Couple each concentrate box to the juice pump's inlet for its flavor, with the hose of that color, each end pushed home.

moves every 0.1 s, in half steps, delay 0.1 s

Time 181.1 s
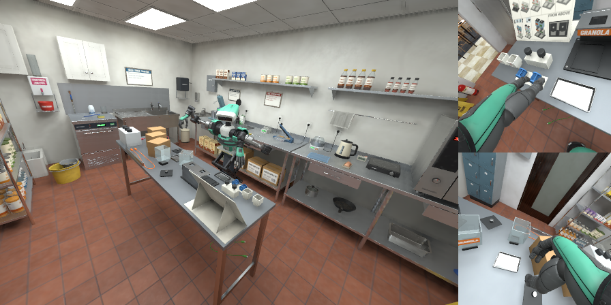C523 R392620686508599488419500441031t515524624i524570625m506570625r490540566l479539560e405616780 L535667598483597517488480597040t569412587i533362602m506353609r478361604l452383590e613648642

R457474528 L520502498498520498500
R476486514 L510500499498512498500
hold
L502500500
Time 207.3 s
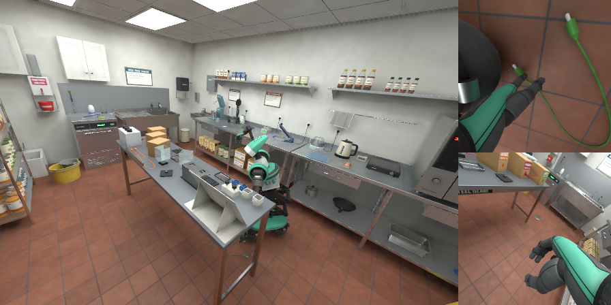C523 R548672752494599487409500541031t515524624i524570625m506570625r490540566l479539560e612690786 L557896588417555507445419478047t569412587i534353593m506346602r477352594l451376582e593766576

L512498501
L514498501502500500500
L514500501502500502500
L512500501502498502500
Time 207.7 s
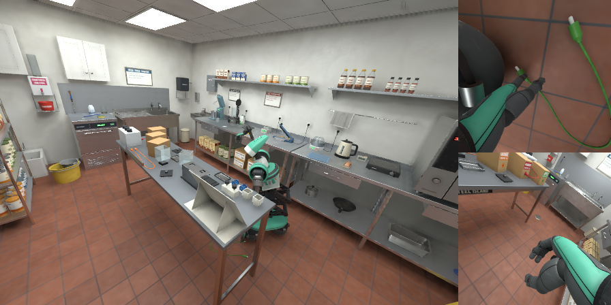C523 R548672752494599487409500541031t515524624i524570625m506570625r490540566l479539560e612690786 L560896588416554508445419477047t569412587i534353593m506346602r477352594l451376581e594766575

L512500501502498500500
L508504501
L504508500
L504510500
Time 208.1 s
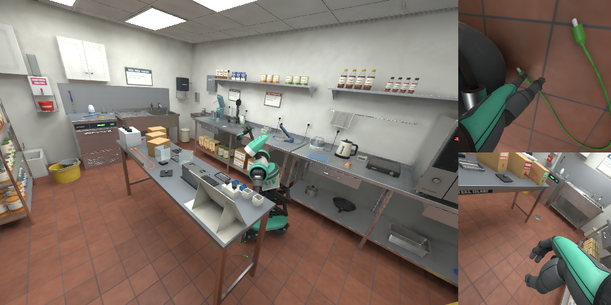C523 R548672752494599487409500541031t515524624i524570625m506570625r490540566l479539560e612690786 L561896588416554507446419476047t569412587i534353593m506346602r477352594l451376582e594766575

L504510500
L504510502
L502510502
L502510502m500496495
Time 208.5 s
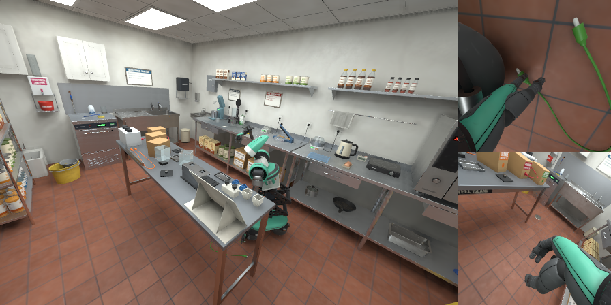C523 R548672752494599487409500541031t515524624i524570625m506570625r490540566l479539560e612690786 L561898588416554508446419476047t569412587i535353592m505346602r477352594l451377582e592768579

L502508500m501496494
L502508500i499500501m501496494
L502508500m502497495
L502506502m503497494l500500499
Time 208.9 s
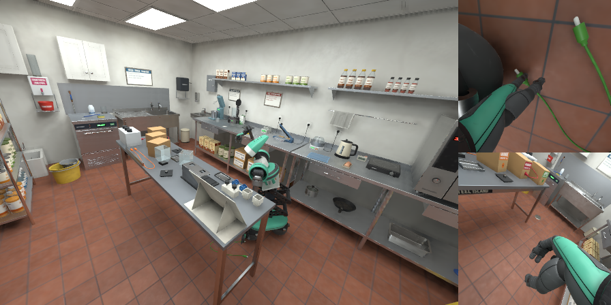C523 R548672752494599487409500541031t515524624i524570625m506570625r490540566l479539560e612690786 L561900588416554508446420476048t569412587i535354593m503345600r477352594l451376582e591769583

Lm504496494
Lm504496493l500499498
L504500502500502502500i498499499m505497494l499498496
L506500503i497499499m505497494
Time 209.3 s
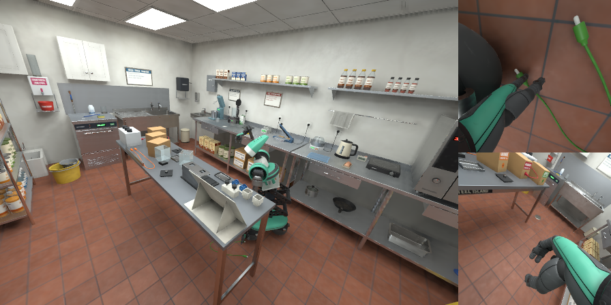C523 R548672752494599487409500541031t515524624i524570625m506570625r490540566l479539560e612690786 L561900588416554507446420475048t569412587i536355594m504343598r477352594l451378584e591770586

Lm505497493l499498496
Lm506497492l499497496
Li496500499m506496492l499496496
Li496499498m506497492
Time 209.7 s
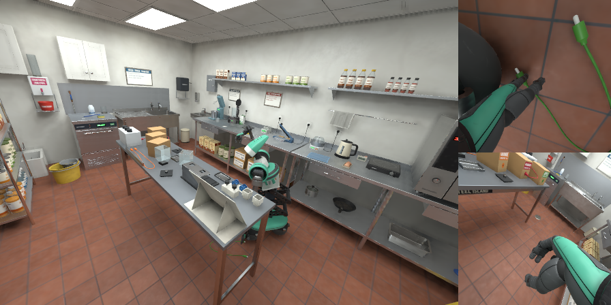C523 R548672752494599487409500541031t515524624i524570625m506570625r490540566l479539560e612690786 L560900588416554507446419475049t569412587i536355594m504342595r477352594l451377582e591770586

Li496499497m506497495
Li496497494m506498498
Li497496493m505499499l499500500
Li497495491m505501502
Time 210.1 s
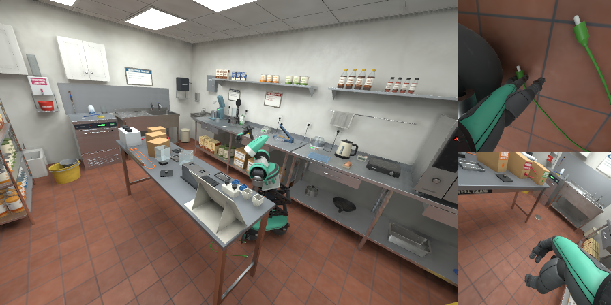C523 R548672752494599487409500541031t515524624i524570625m506570625r490540566l479539560e612690786 L561900588416554508446419475050t569412587i535356596m506339590r477352594l451375580e591770586

Li499498497m500504506l500501502
Lt498496496i497499499m500504507
Lt495491492i496499499m500506509r502501501l502501501
Lt489486490i496502503m500505507r504502502l503500501
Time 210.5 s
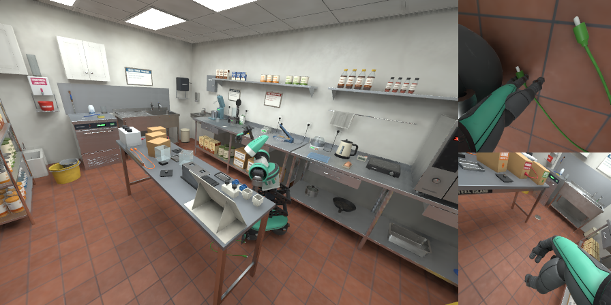C523 R548672752494599487409500541031t515524624i524570625m506570625r490540566l479539560e612690786 L561900588417555508445420476047t568410584i535356596m505340593r477352594l451377583e591770586

Lt490489492i495499500m501505507r505502503l506499501
Lt492493496i495499500m501505506l505500501
Lt495497498i495498498m502504506l504500501
Li494498498m503503504l504500501
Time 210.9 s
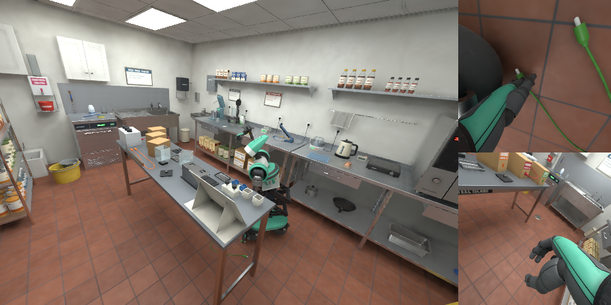C523 R548672752494599487409500541031t515524624i524570625m506570625r490540566l479539560e612690786 L562901588417554508445420476031t558397575i533358598m501344599r482354597l457378586e591770586

Lt498499500i493498498m504503504l504499499
Li494498497m505501502l503499499
L498498500t498499500i494498497m506503503l501500500
L496496500t501500500i493498497m506503504l500501500
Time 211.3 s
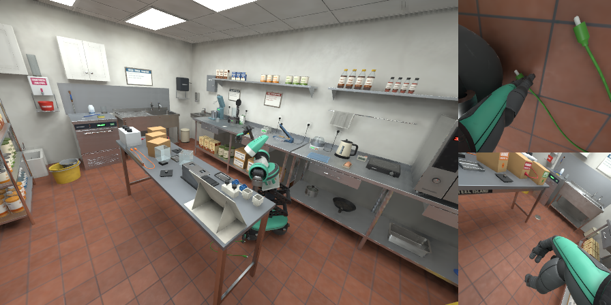C523 R548672752494599487409500541031t515524624i524570625m506570625r490540566l479539560e612690786 L562900589416554508446419476029t555396575i531358599m500345600r482355597l461378587e591770586

L494494499i492497495m507503503
L490490499l499501500
L490484497i491496494m508501501l499497496
L490480499t499500500i491496493m509502502
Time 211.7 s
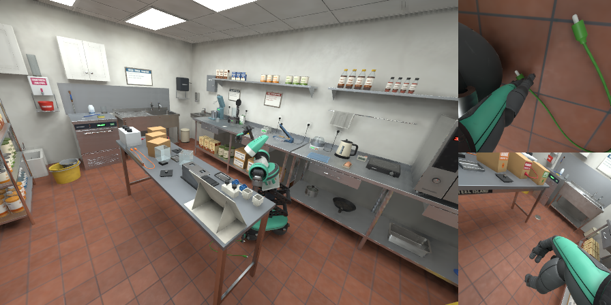C523 R548672752494599487409500541031t515524624i524570625m506570625r490540566l479539560e612690786 L560899589416554508446419476028t556396574i531359600m500347602r482355597l461381590e591769583

L492480499i490495492l499496495
L490478501i490495491m510503503
L490482499i489494490m511502502
L494488499i489494490
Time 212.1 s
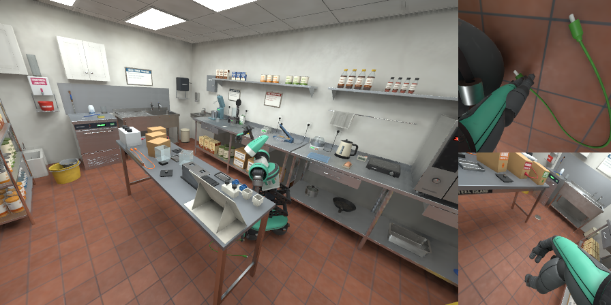C523 R548672752494599487409500541031t515524624i524570625m506570625r490540566l479539560e612690786 L558895588416554508446419476030t555396574i531356596m500347602r482355597l461380589e593766575

Li488498494m512502502
Li487499497m513502502
L500500500i487505504m513501500
Li498502505m502498498
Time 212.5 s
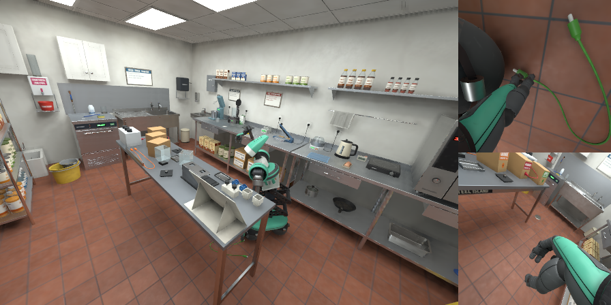C523 R548672752494599487409500541031t515524624i524570625m506570625r490540566l479539560e612690786 L558894588416554508446419476031t555396574i521352588m511349605r482355597l461380589e594765572

Li501503507m498498498
Li505503507m497496497
Li503503505m497498498
Lt501500500i502500501
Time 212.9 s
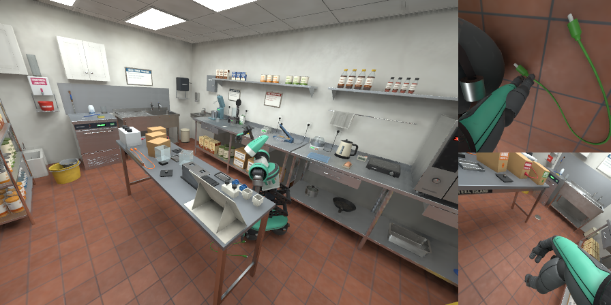C523 R548672752494599487409500541031t515524624i524570625m506570625r490540566l479539560e612690786 L558894588416554508446419476030t555396574i524355595m508347602r482355597l461380588e594765573

Lt504502502i503499499m498499499
Lt508507504i506499498m499498497r498500499l498497496
Lt510512509i508499499m499497496r496498498l495497495
Lt509511508i507499499r495497496l492497495
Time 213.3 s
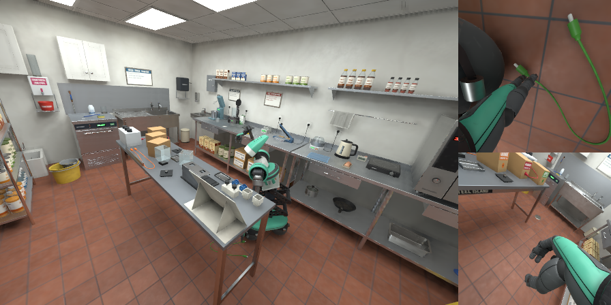C523 R548672752494599487409500541031t515524624i524570625m506570625r490540566l479539560e612690786 L558894588416554508446419476036t562401578i529354594m506346601r481355597l460379587e594765573

Lt506508506l492498495
Lt503504503m500499499
hold
Lt502501500l499498497
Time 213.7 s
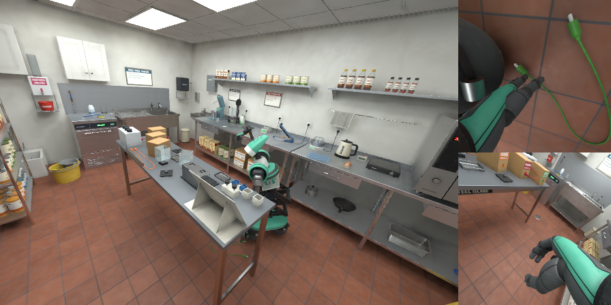C523 R548672752494599487409500541031t515524624i524570625m506570625r490540566l479539560e612690786 L558894588416554508446419476046t568410585i534355595m506343598r477352593l452378585e594765573

L498500496500498500500t500502501
L493502489500492498500
L488504483502486496500
L486506476503480494500
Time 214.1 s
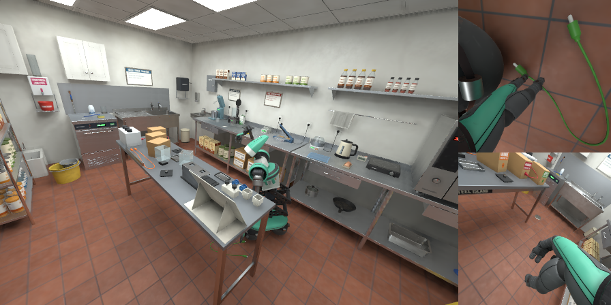C523 R548672752494599487409500541031t515524624i524570625m506570625r490540566l479539560e612690786 L557894587416554505446420474048t568412586i534355595m506343598r477352593l451377584e593765573

L487508474501480494500
L490512483500484496500
L497516490500490498500
L501520494
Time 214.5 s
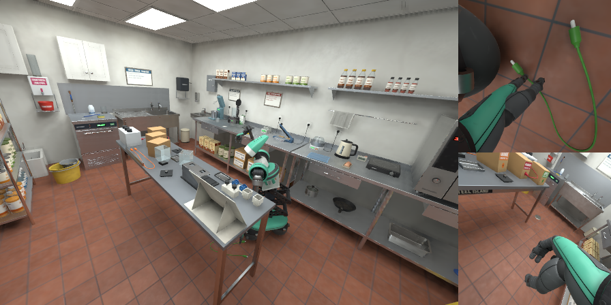C523 R548672752494599487409500541031t515524624i524570625m506570625r490540566l479539560e612690786 L555897582418557496448422466049t568412586i534355595m506343598r477352593l451377584e591766575

L502520498
L502514502
L508510503
L512506503
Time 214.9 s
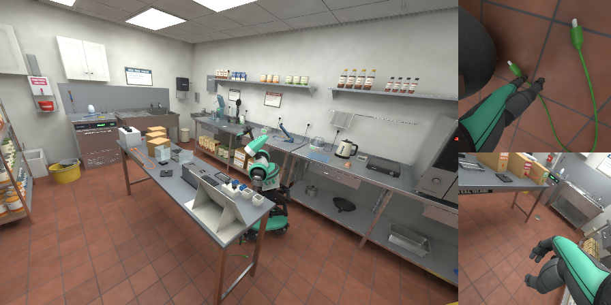C523 R548672752494599487409500541031t515524624i524570625m506570625r490540566l479539560e612690786 L555900582418557495448422466049t569412586i534355595m506343598r477352593l451377584e588769583

L514502503
L516500504
L514500501
L510502503
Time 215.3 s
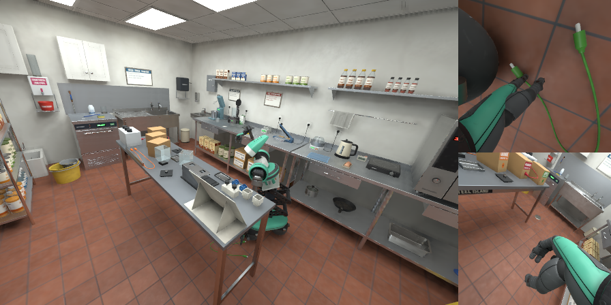C523 R548672752494599487409500541031t515524624i524570625m506570625r490540566l479539560e612690786 L558901583418557495448422466049t569412586i534355595m506343598r477352593l451377584e589770585

L506502503
L502502502
hold
hold
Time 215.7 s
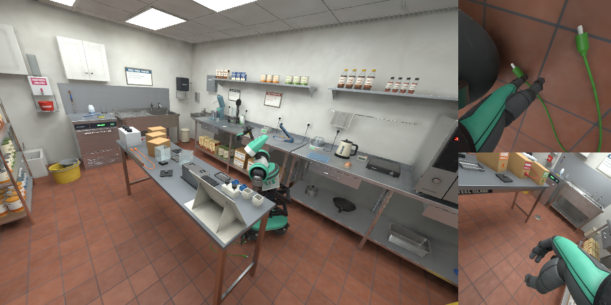C523 R548672752494599487409500541031t515524624i524570625m506570625r490540566l479539560e612690786 L559901583418557495448422466049t569412586i534355595m505343598r477352593l451377584e589770587

Ll499498497
Lt500498499i499498498
Lt498494495i497500500m500501501r501501501l500499498
Lt497491491i494501501m500502503r502502502l503500500
